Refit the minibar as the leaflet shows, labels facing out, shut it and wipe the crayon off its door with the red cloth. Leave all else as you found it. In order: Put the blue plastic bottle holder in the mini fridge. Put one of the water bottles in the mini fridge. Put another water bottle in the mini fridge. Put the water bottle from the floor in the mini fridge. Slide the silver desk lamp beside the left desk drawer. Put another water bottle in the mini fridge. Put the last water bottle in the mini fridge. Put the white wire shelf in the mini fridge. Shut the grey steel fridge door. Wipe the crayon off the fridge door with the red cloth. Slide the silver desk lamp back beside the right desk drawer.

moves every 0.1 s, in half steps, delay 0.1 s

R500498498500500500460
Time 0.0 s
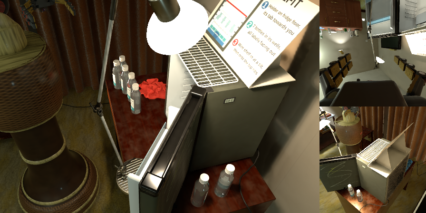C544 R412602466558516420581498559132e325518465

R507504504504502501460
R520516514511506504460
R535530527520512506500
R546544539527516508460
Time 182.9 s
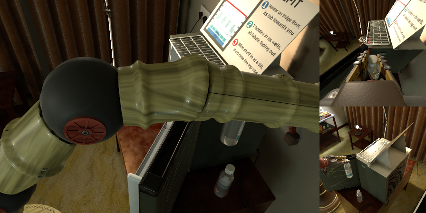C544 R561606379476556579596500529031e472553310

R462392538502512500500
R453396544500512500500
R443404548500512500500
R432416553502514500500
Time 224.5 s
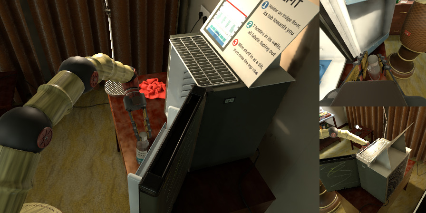C544 R493711424527553420405501468039e445613396

Re500528502
hold
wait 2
R500492498
R497472505
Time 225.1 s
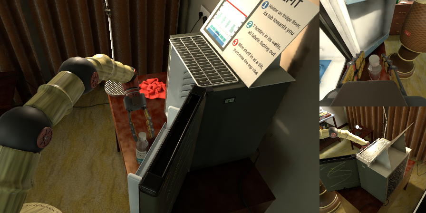C544 R493711424527553420405501469056e444613396

R494450512
R494438512500490500500
R495442505500480502500
R497458497500468502500
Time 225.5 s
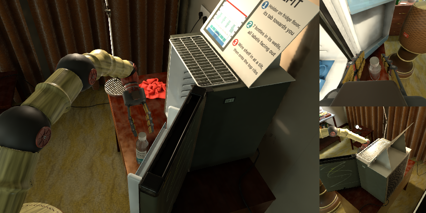C544 R492702427531554421407501464056e442606395

R498476490500462500500
R499488486500460500500
R501490485500460500500
R501488485500460500500
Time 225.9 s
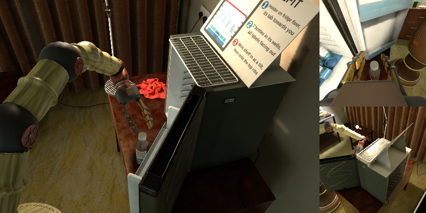C544 R492697425550554432419500441056e434595389

R498490484500460500500
R496490484500460500500
R496490484500460502500
R496492484502460501500
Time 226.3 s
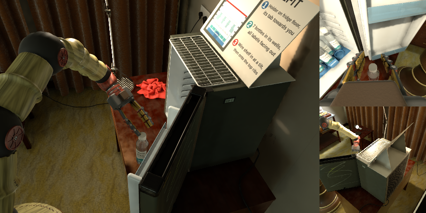C544 R492696423567554448439500421056e428585381

R496492484502460500500
R496494482500462500500
R496492484500462500500
R496494484500460502500
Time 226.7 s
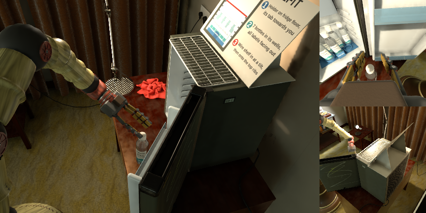C544 R491695420577554467461500408056e425578374

R496494484500460502500
R496494484500460500500
R496496484500460500500
R496498482500460500500
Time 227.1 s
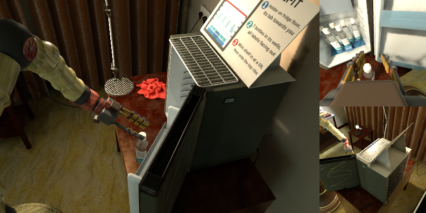C544 R491694418583554490488500401056e422571364

R496496484500460502500
R496496484500460502500
R496498484500462502500
R494500483500462500500
